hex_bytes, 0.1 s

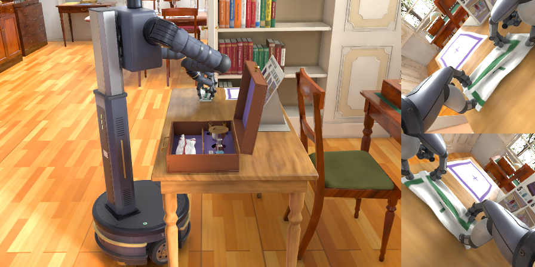R 18 726 2269, -1 100 0, 97 1 23, 44, tips 15 16 124, 23 78 124, 6 72 125, -10 40 66, -21 39 60. L 30 725 2444, 0 100 0, -94 0 34, 38, tips 15 -19 124, 23 -72 125, 6 -74 125, -10 -41 65, -22 -39 58. Base. Camera 742, -1 39 92, 100 2 0

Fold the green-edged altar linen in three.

8067EB80B800800800B198098517F480D7D17FE8007D47F68008007E07FD7F97E87FE80680C800800800A458007C27F3800800800800800800800800800800800800800800800
